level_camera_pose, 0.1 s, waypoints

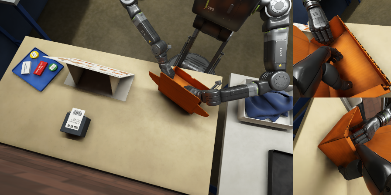R 97 999 446, -23 91 -33, 78 -3 -63, 3, tips 14 41 121, 21 59 123, 4 60 124, -12 61 122, -28 62 109. L 235 1002 348, -1 100 0, 77 1 -64, 75, tips 16 -1 124, 21 -91 126, 5 -89 125, -12 -91 121, -27 -93 108. Base. Camera 1818, -2 95 32, 100 2 0
R524750361477591467578497437003t500500500i500500500m500500500r500500500l500500500 L559750337499600500577501436075t500500500i500500500m500500500r500500500l500500500 B500500500

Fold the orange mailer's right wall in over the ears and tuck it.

R525749361471587461578498437000t506532482i500486494m500493497r500499500 L560754337500600500577500436071t499496501i500501500m500498501l500501500 B500501500
